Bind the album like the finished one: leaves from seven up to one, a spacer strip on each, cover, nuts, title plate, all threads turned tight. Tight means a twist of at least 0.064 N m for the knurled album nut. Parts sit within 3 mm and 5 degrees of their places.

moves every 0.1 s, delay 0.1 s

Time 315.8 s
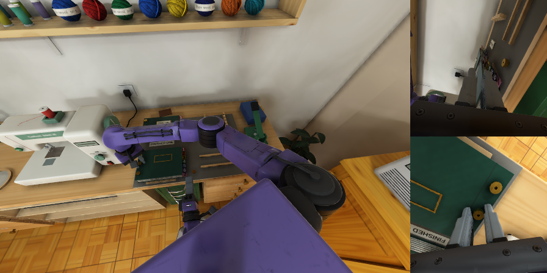C554 R421653322500600500440500420022e505593323 L482650303487500599510599501013e426643194 E469554

R500500500500424500500
R500500500501424500500e500509496
R500500500501424500500
R501500500500424500500e502508497
R500500500500424500500
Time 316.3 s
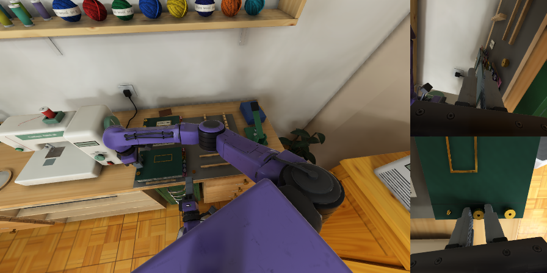C554 R421654322500600500539500408022e505596322 L482650303487500599510599501013e426643194 E469554

R500500500500424500500e502507497
R500500500500424501500e501508497
R500500500500423501500
R500500500500427501500e501506498
R500500501500447500500
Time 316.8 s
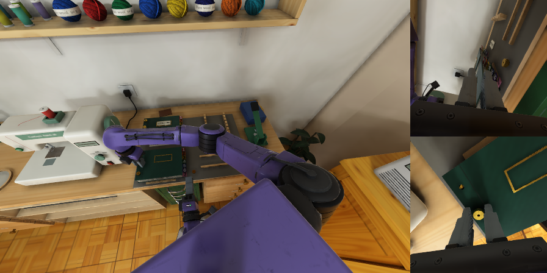C554 R421654322500600500600500498022e505599320 L482650303487500599510599501013e426643194 E469554

R500500500500474500487
R500500500500511500500e500500500
R500500500500542500500
R500500500500562500500e500497502
R500500500500571500500
